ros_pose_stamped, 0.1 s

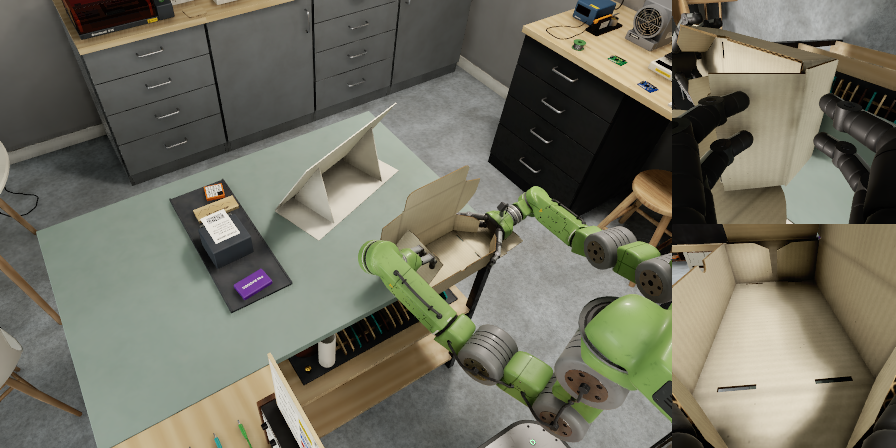R 606 -64 892, 3 97 -22, 100 -3 0, 126, tips 18 -97 130, 18 99 131, -18 89 137, -18 -91 136. L 556 174 967, 10 -63 -77, -12 76 -64, 54, tips 18 35 147, 18 -35 147, -18 -35 147, -18 35 147. Base. Camera -27 791 2075, 57 -35 -75, -51 -86 1
right_pose: {position: {x: 0.6059, y: -0.0637, z: 0.8923}, orientation: {x: -0.562, y: -0.543, z: -0.448, w: 0.434}}
right_gripper: {position: 0.1261}
right_thumb: {thumb_x: 0.0183, thumb_y: -0.0968, thumb_z: 0.1302}
right_index: {index_x: 0.0184, index_y: 0.0988, index_z: 0.1312}
right_middle: {middle_x: -0.0184, middle_y: 0.0888, middle_z: 0.1371}
right_ring: {ring_x: -0.0184, ring_y: -0.0910, ring_z: 0.1359}
left_pose: {position: {x: 0.5557, y: 0.1735, z: 0.9672}, orientation: {x: -0.072, y: 0.937, z: -0.340, w: 0.027}}
left_gripper: {position: 0.0544}
left_thumb: {thumb_x: 0.0184, thumb_y: 0.0350, thumb_z: 0.1467}
left_index: {index_x: 0.0184, index_y: -0.0353, index_z: 0.1467}
left_middle: {middle_x: -0.0184, middle_y: -0.0346, middle_z: 0.1468}
left_ring: {ring_x: -0.0184, ring_y: 0.0346, ring_z: 0.1467}
base: {forward: 0.0000, left: 0.0000, turn_left: 0.000}

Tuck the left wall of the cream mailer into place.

right_pose: {position: {x: 0.6056, y: -0.0636, z: 0.8924}, orientation: {x: -0.562, y: -0.542, z: -0.449, w: 0.434}}
right_thumb: {thumb_x: 0.0183, thumb_y: -0.0966, thumb_z: 0.1309}
right_index: {index_x: 0.0184, index_y: 0.0989, index_z: 0.1311}
right_middle: {middle_x: -0.0184, middle_y: 0.0846, middle_z: 0.1392}
right_ring: {ring_x: -0.0184, ring_y: -0.0871, ring_z: 0.1380}
left_pose: {position: {x: 0.5580, y: 0.1597, z: 0.9575}, orientation: {x: -0.056, y: 0.965, z: -0.256, w: 0.013}}
left_gripper: {position: 0.0649}
left_thumb: {thumb_x: 0.0184, thumb_y: 0.0383, thumb_z: 0.1467}
left_index: {index_x: 0.0184, index_y: -0.0427, index_z: 0.1467}
left_middle: {middle_x: -0.0184, middle_y: -0.0390, middle_z: 0.1468}
left_ring: {ring_x: -0.0184, ring_y: 0.0389, ring_z: 0.1467}
